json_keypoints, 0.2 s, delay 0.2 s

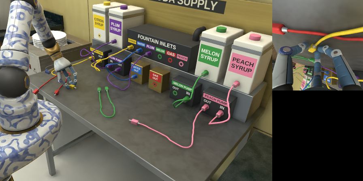R 430 197 18, 14 -51 -85, 98 20 4, 20, tips 0 -36 147, 8 5 147, -8 5 147. Base. Camera -230 -817 648, 66 57 -49, 67 -74 4
{"arm": {"points": [413.2, 258.6, 119.8, 410.4, 193.0, 17.3, 449.9, 201.2, 19.0], "thumb": [0.0, -35.7, 147.0], "index": [8.3, 4.7, 146.7], "middle": [-8.2, 4.6, 146.8]}, "base": [0.0, 0.0, 0.000]}

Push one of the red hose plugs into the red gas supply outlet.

{"arm": {"points": [410.7, 259.4, 115.9, 412.1, 194.6, 13.8, 443.1, 201.0, 15.0], "thumb": [0.0, -29.7, 147.0], "index": [4.3, 2.7, 146.6], "middle": [-3.2, 1.6, 146.8]}}
